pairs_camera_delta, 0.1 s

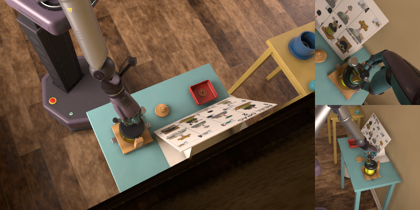R -102 30 934, -14 35 93, 71 69 -15, 28, tips 15 25 124, 24 68 126, 7 68 125, -10 41 66, -21 39 60. Base. Camera 1891, 12 -35 -93

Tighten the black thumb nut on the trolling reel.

position x=+0 y=+1 z=-2 rotation rx=+1.2 ry=-2.9 rz=-10.3 grip=-1 thumb thumb_x=+0 thumb_y=+0 thumb_z=+0 index index_x=+0 index_y=+0 index_z=+0 ring ring_x=+0 ring_y=+0 ring_z=+0 little little_x=+0 little_y=+0 little_z=+0 | base forward=+0 left=+0 turn_left=+0.0
